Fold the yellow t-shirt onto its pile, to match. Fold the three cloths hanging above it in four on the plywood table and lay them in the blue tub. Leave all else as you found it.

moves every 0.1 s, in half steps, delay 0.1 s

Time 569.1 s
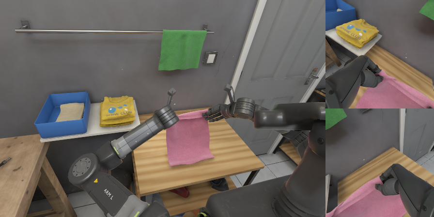C536 R563630421426564521547527584000t516542624i521551626m503546624r487547622l472549609e658620375 L516630410555564553581472449000t512457624i522451625m504450625r487453622l472451609e453622326

R488540553486502498500 L486540552489500496500
R488540553486500498500 L487542550487500496500
R487542550487500496500 L485542550486498498500
R488544547487500496500 L487544548486498498500
R490546545487502496500 L488546545486500498500
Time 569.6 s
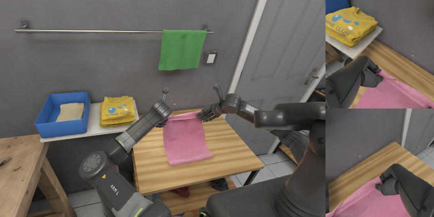C536 R559642435428569512548536580000t516542624i521552626m503546624r487547622l472549609e651623378 L513642423557569545580464453000t513457624i522451625m504450625r487453622l472451609e458625331

R490548543489502496500 L489548541488500498500
R491550539489502496500 L489548539488498498500
R493542529491502496500 L490542531490498498500
R496530522492502497500e477500506 L492530521492498501500
R498512510 L496514509
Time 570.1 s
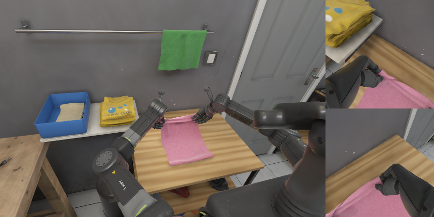C536 R556657446431573504551544574000t516542624i521552626m503546624r487547622l472549609e641626381 L510657434559572536580456458000t513457623i522451625m504450625r487453622l472451609e466628337

hold
R500494498
hold
L498496498
hold
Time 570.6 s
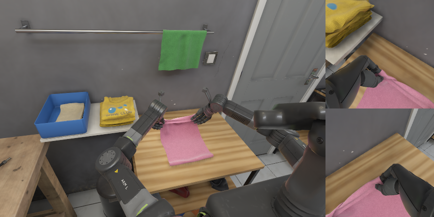C536 R556658447432573504551544574000t516542624i521552626m503546624r487547622l472549609e640625381 L510658435558573536580456459000t513457623i522451625m504450625r487453622l472451609e467628338

R503498494 L501498494
R506502487498500500500 L504502487498500500500e496496497
R512506478496500497500 L510506477496498499500
R516510468494500497500 L516508466494498499500
R518512458494500497500 L520512459492500501500
R518512455492502497500 L518512457492500501500
